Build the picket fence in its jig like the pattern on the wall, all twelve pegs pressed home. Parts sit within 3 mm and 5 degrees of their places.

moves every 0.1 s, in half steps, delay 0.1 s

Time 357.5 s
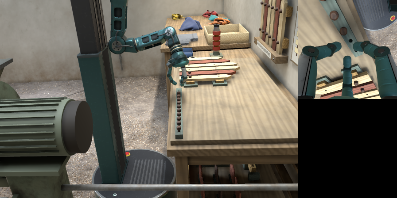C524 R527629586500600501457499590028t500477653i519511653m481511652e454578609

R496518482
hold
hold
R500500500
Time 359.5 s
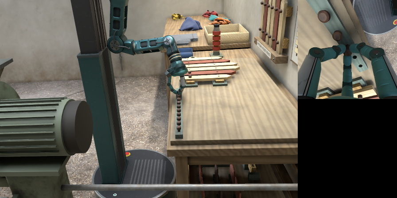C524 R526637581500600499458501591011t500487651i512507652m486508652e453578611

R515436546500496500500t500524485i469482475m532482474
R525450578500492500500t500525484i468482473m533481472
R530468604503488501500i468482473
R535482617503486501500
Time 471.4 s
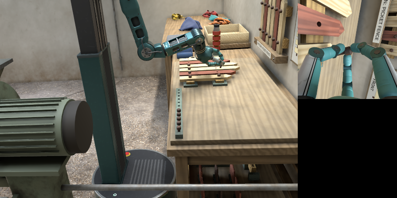C524 R590621635582550528558431455015t500485653i514508653m486508652e488590608

R493524539541528483500i494496497m506496497
R495524532532524488500
R495520525521518492500
R497514514511510496500
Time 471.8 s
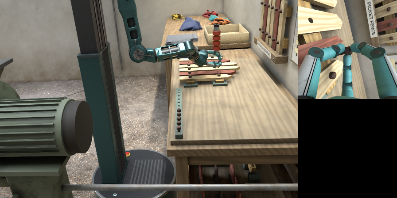C524 R589625643592533522538444427015t500485653i514508653m486508652e477591608

hold
hold
Ri495495497
R500502500i495495497
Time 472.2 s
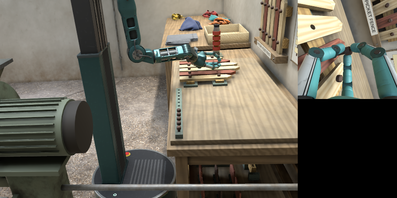C524 R588626645593530520534447422015t500485653i514508653m486508652e476591608

R501512502500500496500i495495497
R502522499502502493500i495495497
R499522498i495495497
R498516501i495495497
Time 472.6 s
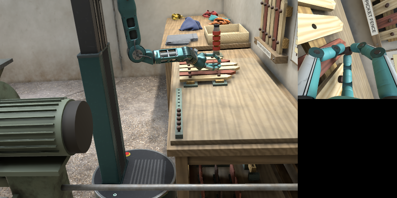C524 R588629645594528519532447422015t500485653i514508653m486508652e476591608

R498510501i495495497
R498506501i495495497
R498506501i495495497
R498506501i495495497m506496497
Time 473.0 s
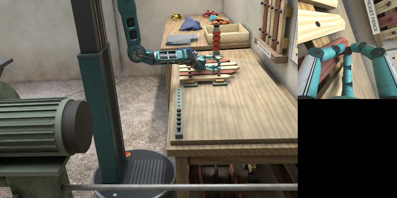C524 R588631645594527519531447422015t500485653i514508653m486508652e476591608

R500506500i495495497m506496497
R500504500i495495497m506496497
Ri495495497m506496497
Ri495495498
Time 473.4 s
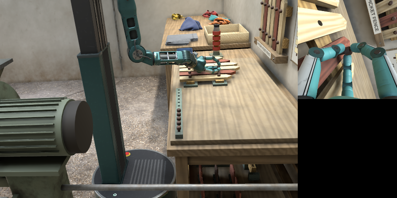C524 R588632645594527519532447422015t500485653i514508653m486508652e476591608

Ri495495498
Ri495495497m506496497
Ri495495497
R500502500i495495497
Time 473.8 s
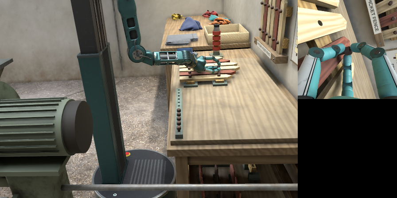C524 R588632645594527519532447422015t500485653i514508653m486508652e476591608

R500506500i495495497m505496497
R500508500503500501500i495495497
R498506501i495495497
Ri495495497m505496498
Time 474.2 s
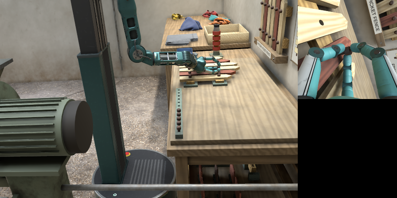C524 R588634645594528519532447421015t500485653i514508653m486508652e477591608

R500502500i495495497m505496498
Ri495495497m505496498
Ri495495497
Rt500503498i496496498m504497498
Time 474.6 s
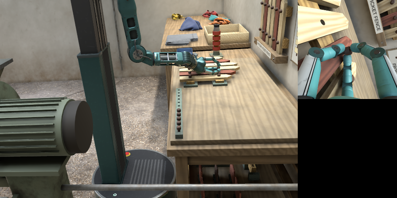C524 R588634645594528520532448421015t500485653i514508653m486508652e477591608

Rt500501499i499499499m501499499
R500498500t500499500i501500500m499500500
Rt500499500i501501500m499501500
Rt500498500i502501500m498501500
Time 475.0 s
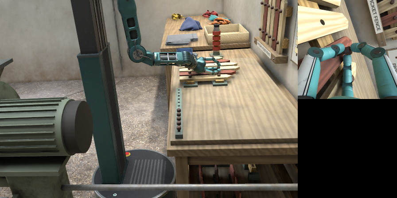C524 R588634645594528520532448421016t500484652i514508653m485509653e477591608

Rt500498500i502501500m498501500
Rt500494500i505503500m495503500
Rt500494500m496502500
hold
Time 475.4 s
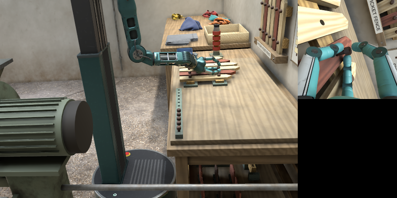C524 R588634645594528520532448421022t500481653i517510653m483510653e477591608

hold
hold
Ri500500499
hold
R500498500
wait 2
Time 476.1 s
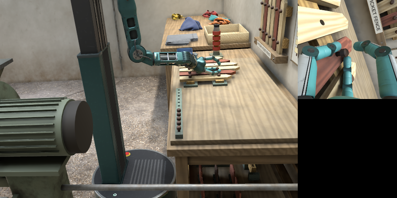C524 R588634645594528520532448421030t500477653i520511652m480512653e476591608

R497498499
R493496498
R486494497
R477490496
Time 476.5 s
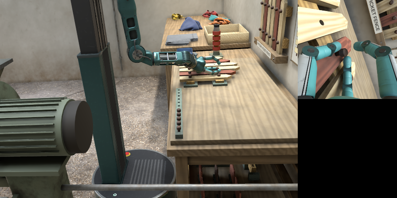C524 R587633645594528520532448421030t500477653i520512652m480512653e476591608

R472486493
R475478495
R482476496
R491484499
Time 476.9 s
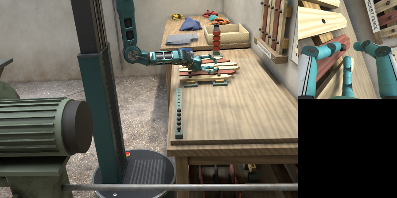C524 R582630644594528520532448421030t500477653i520512652m480512653e470591607

R497494499
hold
hold
R492490495500500513500t500501500m501500500
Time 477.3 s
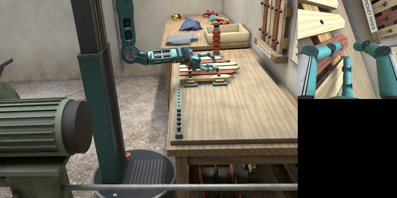C524 R581628644594528520532448421030t500477653i520512652m480512653e468591606

R486480490498502529500i499500500
R488478492494506543500
R496480500492506552500
R506482504491508557500
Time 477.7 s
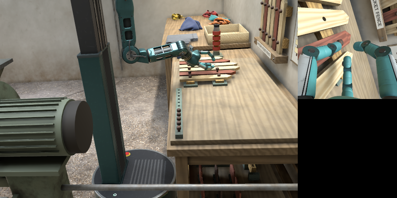C524 R578625642588545517540453421028t500478653i520511652m480511653e470591607

R516484509492512558500
R524486512494512560500
R525488516497508561500
R523492517499508560500
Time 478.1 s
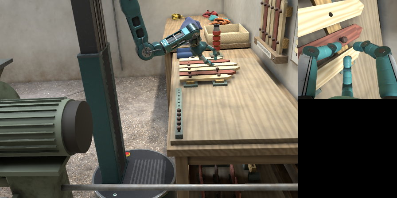C524 R580623644562578508551468420028t500478653i519511652m480511653e491589611

R521500516498508558500
R514510510496506557500
R507518502494504553500
R503520497494502543500
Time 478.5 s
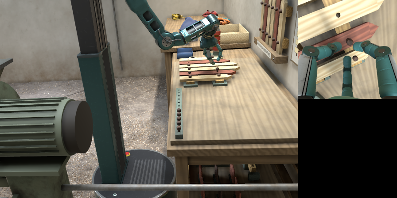C524 R583623646523597503556489418028t500478653i519511652m480511653e516578616

R500518494496500529500
R499512496497500516500
R497504499
hold
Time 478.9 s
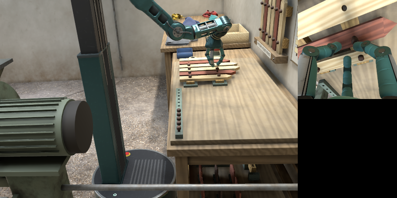C524 R583627646500600500557500418028t500478653i519511652m480511653e528569618

hold
R502510499
R501520497501498497500
R501520497
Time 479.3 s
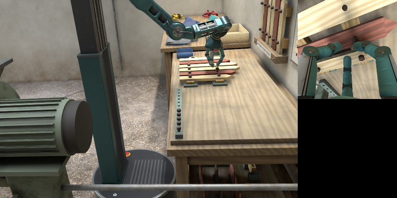C524 R583628646500600500557500418028t500478653i519511652m480511653e528569618

R500520500500500500500
R500524500
R497534499
R497538499i503502503
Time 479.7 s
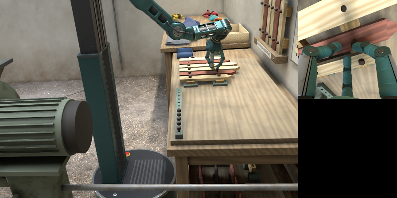C524 R583632646501600500557500418026t500478653i517510650m480511653e528569618

R497538499
R495528498i505503504
Ri508505506
Ri510506507
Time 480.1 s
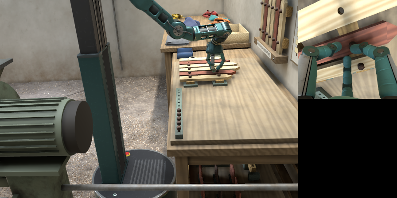C524 R584635646503600501557499418024t500478653i514508648m480511653e529568618

Ri511506508
R490522497i512507508
R490504497i513507509
R489486493498502505500i513508509
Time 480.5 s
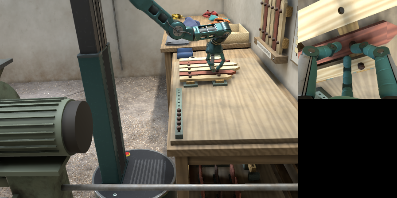C524 R584634646503600501557499418025t500478653i515509649m480511653e529569618

R480476469500516504500i511507506
R468472442501534502500
R452478416501548502500i496498497
R442486400501558502500i493496496
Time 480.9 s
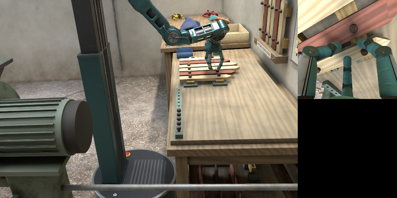C524 R579629637501600500543500410034t500478653i527516657m481511653e522575614

R438494397500562500500i493496496
R441500398498562501500
R443502398498562501500
R442502396498560501500
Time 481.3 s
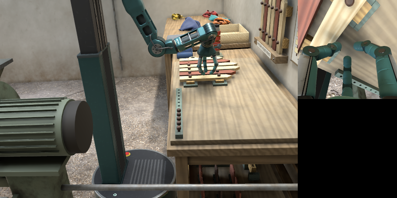C524 R566628615501600500498500400029t500478653i520512653m481511653e504585605

R440500396498560501500
R440500396500560500500
R440500396500560500500
R443502398499562503500
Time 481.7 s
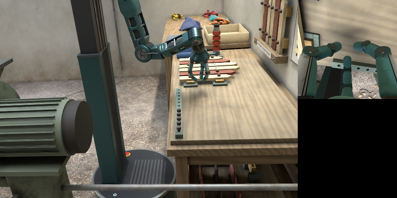C524 R553628592501600501455501411028t500478653i520511653m481511653e488590601

R445502397497560503500
R444500395498560501500
R442500396498560501500
R442502396498560501500
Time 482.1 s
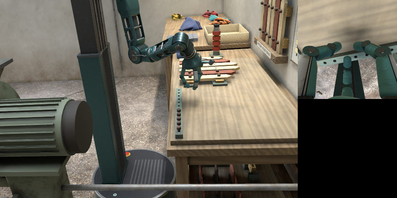C524 R541628570501600501420501440028t500478653i520511653m481511653e480591600

R442502396498560501500
R442502396498560501500
R445506399497558503500
R450510406497554503500
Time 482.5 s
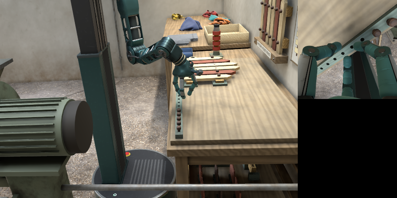C524 R528629548501600501402501481028t500478653i520511653m481511653e478591598

R463520428498542501500
R476524453498526501500
R489518476498512501500
hold
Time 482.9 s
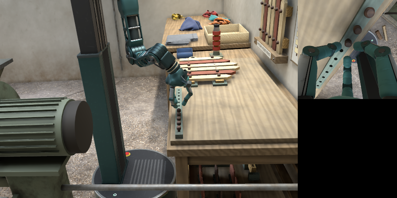C524 R521633534500600500400500508028t500478653i520511653m481511653e478590594

hold
hold
R500516500
R503532501501500502500
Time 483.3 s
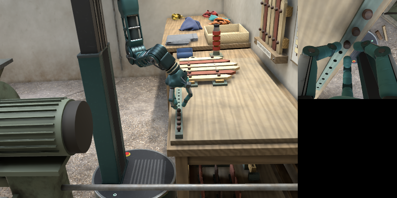C524 R521633534500600500400500509028t500478653i520511653m481511653e478590594

R503532501
R502520499t500503500i497499500m503498500
R500510500t500505500i493496500m505497500
Rt500505500i496497500
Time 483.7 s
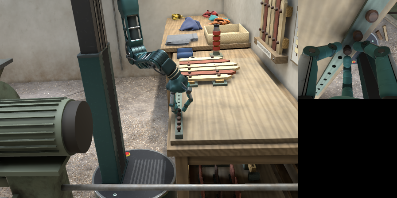C524 R522639534499600500400499509025t500479653i518511653m482511653e477590595

Rt500505500i495497500m505497500
Rt500505500i496497500m505497500
Rt500506497i492495496m508495496
Rt500518490i477487484m523487484
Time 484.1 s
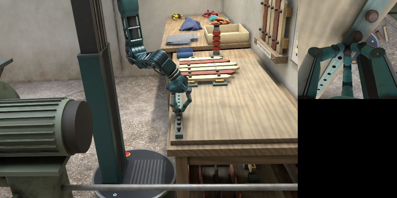C524 R521639534499600500400499509015t500484653i514508653m486508653e477590595

Rt500527482i466481471m534481471
R500496500t500525484i469482474m531482474
R500476500t500526483i468482473m532482473
R505452502t500527482i466481471m534481471
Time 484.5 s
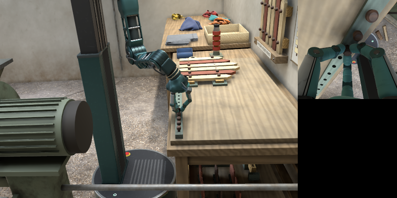C524 R521638534499600500400499509011t500486651i512507652m488507652e477590595

R528442519500492500500t500528481i465480469m535480469
R559442538500484500500m535480468
R587454555501480502500i465480468
R606468567503478501500
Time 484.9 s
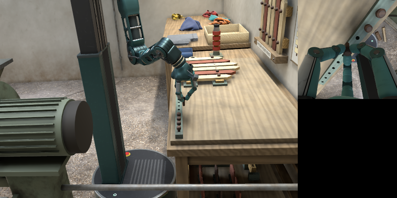C524 R530626539499600500400499501011t500487651i512507651m488507652e480590593

R611482576502476499500
R609490581501474497500t500529480i464479467m536479467
R603496588502474499500
R599500593502474499500
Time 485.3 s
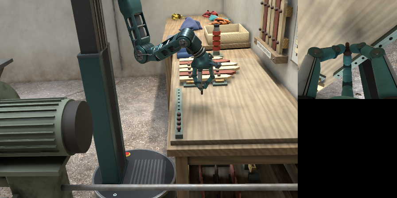C524 R553623556499600500401499483011t500487651i512507651m488507652e488589593

R591502601501474497500
R582502606499474498500
R574500613500474500500
R565500619502476499500
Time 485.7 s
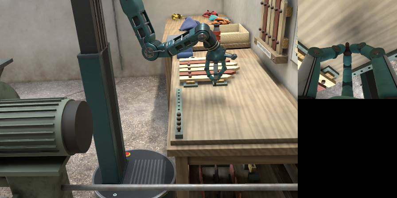C524 R572623579498600499407498464011t500487651i512507651m488507652e498587595

R556500622501476497500
R549500625501476497500
R537500629502476499500
R530500634502478499500
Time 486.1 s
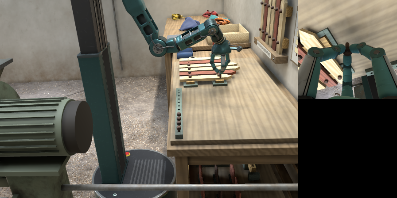C524 R584623606499600499415499448011t500487651i512507651m488507652e506584602

R520500633502478499500
R512500634502478499500
R501500634500478500500
R493500635499480498500
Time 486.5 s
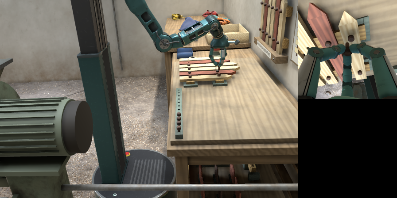C524 R587623635498600499425498434011t500487651i512507651m488507652e511582612

R484498634502480499500
R476500631502480499500
R467500630502482499500
R458500629502482499500
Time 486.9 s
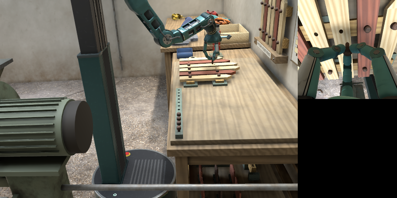C524 R583623664499600499435498424011t500487651i512507651m488507652e513579624

R451498627502482499500
R445498623500482500500
R438498619500484500500
R432500615502484499500
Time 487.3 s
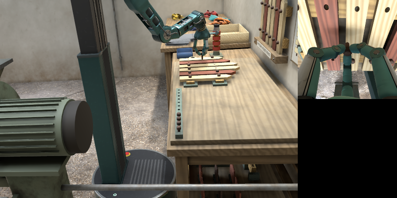C524 R572623691499600498446498416011t500487651i512507651m488507652e511576636

R430502611502484499500
R438506602502486499500
R453512581502490499500
R470514556502494499500
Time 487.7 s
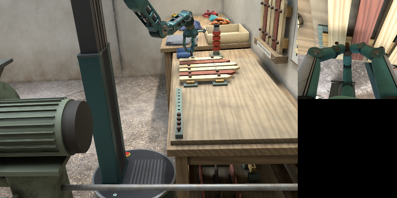C524 R557624714500600499456499410011t500487651i512507651m488507652e508572647

R485508529
R496502508
hold
hold
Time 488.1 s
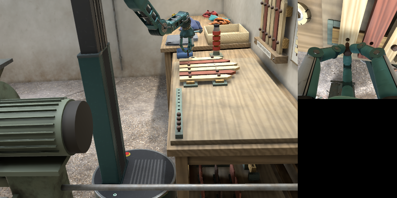C524 R555625720500600499457499410011t500487651i512507651m488507652e506570652

hold
R500516500
R502530499503500501500
R501532497
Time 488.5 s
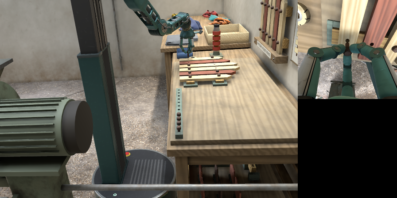C524 R555628719500600499457499410011t500487651i512507651m488507652e506570652

R501528497
R499526498
R498522501
R500518500
